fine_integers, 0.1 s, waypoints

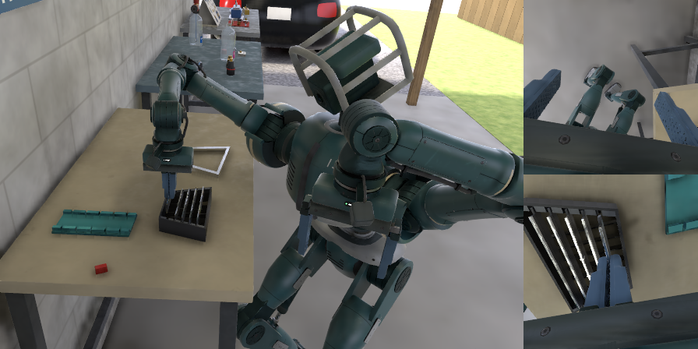R 385 -225 83, -3 -5 -100, 77 -63 1, 2. L 395 300 241, 0 0 -100, 47 -88 0, 110. Base. Camera 845 588 656, -60 -64 -48, -75 65 7
38542,-22499,8315,28129,13293,-718,200,39534,29955,24146,30481,7598,3,11000,0,0,0

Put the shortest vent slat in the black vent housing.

38437,-22467,7908,28139,13299,-733,0,39546,29966,24108,30480,7600,5,11000,29,-2,3
